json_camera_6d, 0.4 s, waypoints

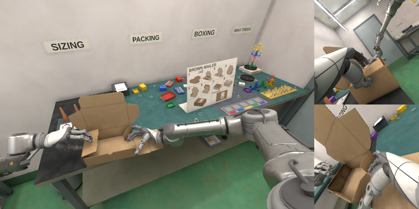R -138 190 731, -88 45 -17, -38 -43 82, 104, tips 6 -29 124, 24 144 111, 8 87 135, -5 87 130. L -335 185 652, 66 46 59, -69 68 25, 50, tips 14 -24 134, 26 -91 135, 7 -91 136, -11 -44 71. Base. Head -23 37. Camera 1447, 0 -80 -60
{"right": {"position": [-0.138, 0.190, 0.731], "rotation": [-0.297, -0.782, -0.547, -0.378, -0.430, 0.820], "gripper": 0.104, "thumb": [0.006, -0.029, 0.124], "index": [0.024, 0.144, 0.111], "middle": [0.008, 0.087, 0.135], "ring": [-0.005, 0.087, 0.130]}, "left": {"position": [-0.335, 0.185, 0.652], "rotation": [0.286, 0.575, -0.766, -0.692, 0.677, 0.250], "gripper": 0.050, "thumb": [0.014, -0.024, 0.134], "index": [0.026, -0.091, 0.135], "middle": [0.007, -0.091, 0.136], "ring": [-0.011, -0.044, 0.071]}, "base": [0.000, 0.000, 0.000], "head": [-0.396, 0.645]}

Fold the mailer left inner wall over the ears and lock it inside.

{"right": {"position": [-0.136, 0.202, 0.737], "rotation": [-0.320, -0.797, -0.513, -0.373, -0.392, 0.841], "gripper": 0.104, "thumb": [0.006, -0.028, 0.125], "index": [0.024, 0.142, 0.112], "middle": [0.007, 0.086, 0.136], "ring": [-0.012, 0.085, 0.130]}, "left": {"position": [-0.335, 0.185, 0.653], "rotation": [0.286, 0.574, -0.767, -0.691, 0.678, 0.250], "gripper": 0.033, "thumb": [0.015, -0.027, 0.134], "index": [0.025, -0.075, 0.135], "middle": [0.007, -0.075, 0.136], "ring": [-0.011, -0.044, 0.071]}, "base": [0.000, 0.000, 0.000], "head": [-0.396, 0.645]}
